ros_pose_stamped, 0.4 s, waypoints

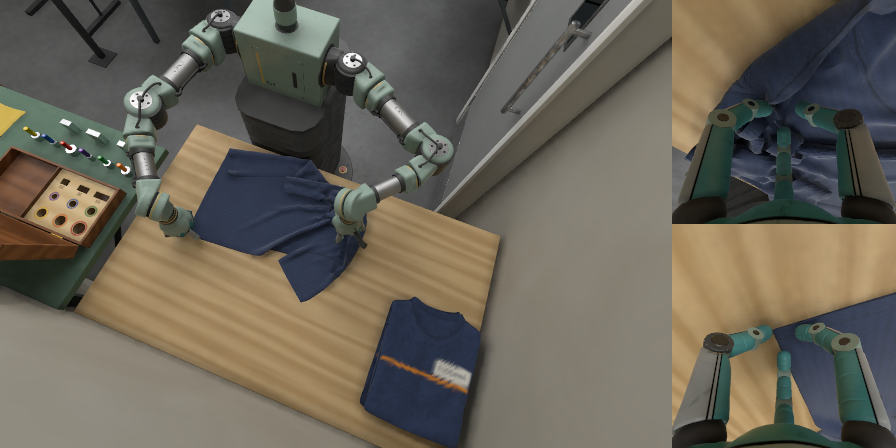R 644 -124 817, 0 0 -100, -70 71 0, 31, tips 0 -24 146, 20 12 146, -21 12 147. L 452 369 830, 0 0 -100, 99 -17 0, 32, tips 0 24 147, 21 -12 147, -21 -12 147. Base. Camera 774 414 1822, -32 -8 -94, -36 93 4
right_pose: {position: {x: 0.6443, y: -0.1236, z: 0.8170}, orientation: {x: -0.381, y: 0.925, z: -0.001, w: 0.000}}
right_gripper: {position: 0.0315}
right_thumb: {thumb_x: 0.0000, thumb_y: -0.0240, thumb_z: 0.1464}
right_index: {index_x: 0.0204, index_y: 0.0116, index_z: 0.1463}
right_middle: {middle_x: -0.0206, middle_y: 0.0119, middle_z: 0.1465}
left_pose: {position: {x: 0.4524, y: 0.3686, z: 0.8300}, orientation: {x: 0.764, y: 0.645, z: 0.001, w: 0.000}}
left_gripper: {position: 0.0319}
left_thumb: {thumb_x: 0.0000, thumb_y: 0.0236, thumb_z: 0.1468}
left_index: {index_x: 0.0208, index_y: -0.0120, index_z: 0.1465}
left_middle: {middle_x: -0.0209, middle_y: -0.0122, middle_z: 0.1467}
base: {forward: 0.0000, left: 0.0000, turn_left: 0.000}

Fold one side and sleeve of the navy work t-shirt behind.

right_pose: {position: {x: 0.6414, y: -0.1225, z: 0.8167}, orientation: {x: -0.385, y: 0.923, z: 0.001, w: -0.002}}
right_gripper: {position: 0.0321}
right_thumb: {thumb_x: 0.0000, thumb_y: -0.0242, thumb_z: 0.1465}
right_index: {index_x: 0.0211, index_y: 0.0123, index_z: 0.1464}
right_middle: {middle_x: -0.0213, middle_y: 0.0124, middle_z: 0.1465}
left_pose: {position: {x: 0.4620, y: 0.3743, z: 0.8414}, orientation: {x: 0.764, y: 0.645, z: 0.002, w: 0.001}}
left_gripper: {position: 0.0323}
left_thumb: {thumb_x: 0.0000, thumb_y: 0.0237, thumb_z: 0.1469}
left_index: {index_x: 0.0210, index_y: -0.0123, index_z: 0.1467}
left_middle: {middle_x: -0.0212, middle_y: -0.0125, middle_z: 0.1468}
base: {forward: 0.0007, left: 0.0000, turn_left: 0.000}
